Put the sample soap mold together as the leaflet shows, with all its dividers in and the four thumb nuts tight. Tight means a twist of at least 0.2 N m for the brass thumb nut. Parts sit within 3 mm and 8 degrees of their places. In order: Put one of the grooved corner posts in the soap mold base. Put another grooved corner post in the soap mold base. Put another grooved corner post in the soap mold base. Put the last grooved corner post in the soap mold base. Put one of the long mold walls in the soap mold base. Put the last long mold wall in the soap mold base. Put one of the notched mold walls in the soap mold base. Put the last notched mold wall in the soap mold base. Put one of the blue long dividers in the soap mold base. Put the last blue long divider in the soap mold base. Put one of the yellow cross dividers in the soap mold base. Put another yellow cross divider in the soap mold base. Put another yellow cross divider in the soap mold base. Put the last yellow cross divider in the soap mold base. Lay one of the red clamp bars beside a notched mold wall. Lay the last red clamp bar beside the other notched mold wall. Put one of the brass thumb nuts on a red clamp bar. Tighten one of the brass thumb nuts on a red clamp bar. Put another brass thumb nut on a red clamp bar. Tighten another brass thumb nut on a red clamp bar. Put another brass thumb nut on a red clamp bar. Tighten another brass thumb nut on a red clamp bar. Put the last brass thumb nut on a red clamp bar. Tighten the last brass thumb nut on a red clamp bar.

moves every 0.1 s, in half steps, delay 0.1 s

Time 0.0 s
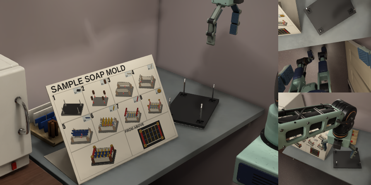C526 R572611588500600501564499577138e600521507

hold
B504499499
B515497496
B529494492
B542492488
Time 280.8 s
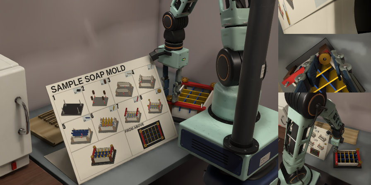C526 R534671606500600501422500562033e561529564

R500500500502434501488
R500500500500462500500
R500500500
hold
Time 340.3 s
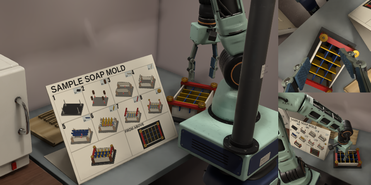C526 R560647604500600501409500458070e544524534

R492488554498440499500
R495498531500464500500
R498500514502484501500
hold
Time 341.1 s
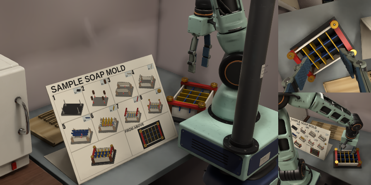C526 R559644614500600500432500426070e545525542

hold
hold
hold
hold
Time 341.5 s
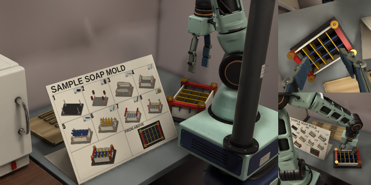C526 R559644614500600500432500427070e545525542

done
